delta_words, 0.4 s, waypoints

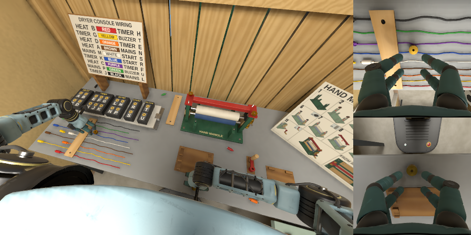R 92 708 87, 0 100 0, -97 0 24, 36, tips 19 -26 131, 19 26 131, -19 26 131, -19 -26 131. L -509 679 359, 0 100 0, 97 0 -24, 36, tips 18 26 131, 19 -26 131, -19 -26 131, -19 26 131. Base. Camera 1549, 0 84 55, 100 0 0

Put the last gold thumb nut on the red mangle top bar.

R down 27 tipaway 0 close 1i500500500m500500500r500500500 L open 1i500501500m500500500r500500500 B500500500
